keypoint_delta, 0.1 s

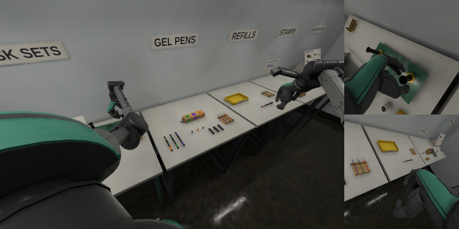R 486 312 446, 0 100 -1, 50 0 87, 26, tips 16 19 107, 16 76 108, 6 43 75, -10 40 66, -22 39 60. L -344 483 595, 34 94 0, 94 -34 0, 35, tips 15 -22 125, 24 -72 125, 6 -71 125, -10 -40 66, -21 -39 59. Base. Head 35 38. Camera 579, -1 63 78, 100 2 0

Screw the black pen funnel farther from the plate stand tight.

R500500500497500496502500504t500500500i500500500m500500500r500500500l500500500 L505500481481502556499498515t500501499i500500500m500500500r500500500l500500500 E500500
